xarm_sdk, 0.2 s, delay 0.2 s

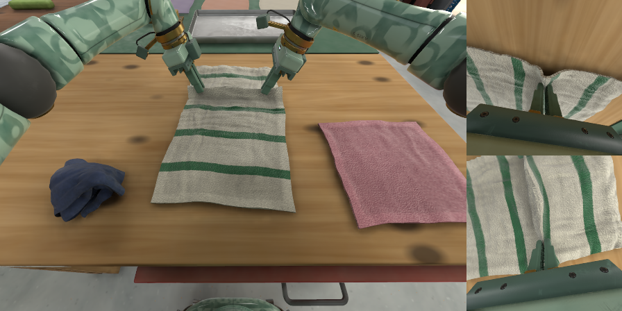R 695 -91 838, 3 36 -93, 100 -7 0, 3. L 708 97 835, -4 -33 -94, 100 -8 -1, 5. Base. Head 0 54. Camera 247 0 1144, 58 0 -82, 0 -100 0
right.set_servo_cartesian([694.9, -91.4, 838.3, 179.9, -21.2, 86.3])
right.set_gripper_position(27)
left.set_servo_cartesian([707.6, 97.5, 834.8, -179.1, 19.1, 85.9])
left.set_gripper_position(42)
base.move(0.0, 0.0, 0.0)
head.move(0.1, 54.5)

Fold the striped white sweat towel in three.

right.set_servo_cartesian([629.6, -86.9, 897.7, 180.2, -18.2, 86.5])
right.set_gripper_position(14)
left.set_servo_cartesian([644.1, 102.3, 895.5, -179.2, 16.1, 86.0])
left.set_gripper_position(3)
base.move(0.1, 0.0, 0.0)
